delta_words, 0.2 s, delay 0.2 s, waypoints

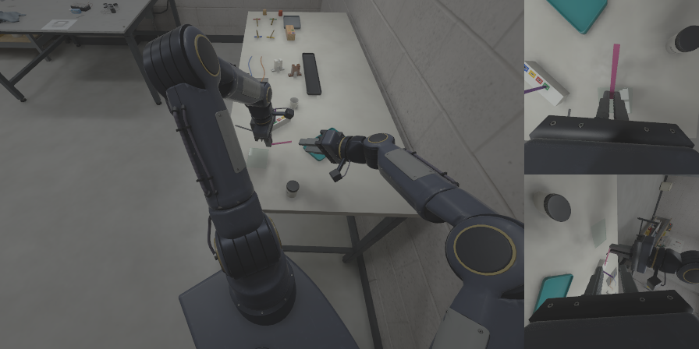R 139 533 481, -65 52 55, -62 -79 1, 30. L 25 615 573, 18 98 8, -24 12 -96, 7. Camera 719, 0 82 57, 100 0 0

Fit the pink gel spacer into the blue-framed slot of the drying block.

R left 6 down 5 away 6 tipaway 0 L right 12 up 13 near 44 tipnear 3 ccw 4 tipright 10 close 7
